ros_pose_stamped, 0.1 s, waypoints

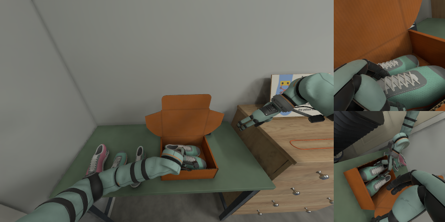R 513 -273 1082, 30 6 -95, -32 95 -5, 58, tips 13 4 105, 18 75 106, 3 75 105. L 460 -32 874, 5 -37 -93, -99 -14 0, 45, tips 12 -10 105, 17 -69 105, 3 -68 106. Base. Camera 142 10 1402, 80 12 -58, 13 -99 -2
right_pose: {position: {x: 0.5134, y: -0.2730, z: 1.0823}, orientation: {x: -0.164, y: 0.974, z: 0.002, w: 0.157}}
right_gripper: {position: 0.0584}
right_thumb: {thumb_x: 0.0128, thumb_y: 0.0038, thumb_z: 0.1050}
right_index: {index_x: 0.0177, index_y: 0.0747, index_z: 0.1057}
right_middle: {middle_x: 0.0034, middle_y: 0.0750, middle_z: 0.1053}
left_pose: {position: {x: 0.4596, y: -0.0321, z: 0.8736}, orientation: {x: 0.741, y: -0.644, z: 0.143, w: 0.123}}
left_gripper: {position: 0.0453}
left_thumb: {thumb_x: 0.0115, thumb_y: -0.0103, thumb_z: 0.1045}
left_index: {index_x: 0.0169, index_y: -0.0686, index_z: 0.1053}
left_middle: {middle_x: 0.0031, middle_y: -0.0678, middle_z: 0.1056}
base: {forward: 0.0000, left: 0.0000, turn_left: 0.000}

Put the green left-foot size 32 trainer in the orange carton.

right_pose: {position: {x: 0.5132, y: -0.2730, z: 1.0822}, orientation: {x: -0.160, y: 0.975, z: 0.001, w: 0.156}}
right_gripper: {position: 0.0583}
right_thumb: {thumb_x: 0.0128, thumb_y: 0.0037, thumb_z: 0.1050}
right_middle: {middle_x: 0.0034, middle_y: 0.0751, middle_z: 0.1053}
left_pose: {position: {x: 0.4597, y: -0.0318, z: 0.8539}, orientation: {x: 0.741, y: -0.644, z: 0.144, w: 0.124}}
left_gripper: {position: 0.0311}
left_thumb: {thumb_x: 0.0160, thumb_y: -0.0484, thumb_z: 0.0925}
left_index: {index_x: 0.0167, index_y: -0.0432, index_z: 0.0994}
left_middle: {middle_x: 0.0037, middle_y: -0.0538, middle_z: 0.1023}
base: {forward: 0.0006, left: -0.0002, turn_left: 0.000}
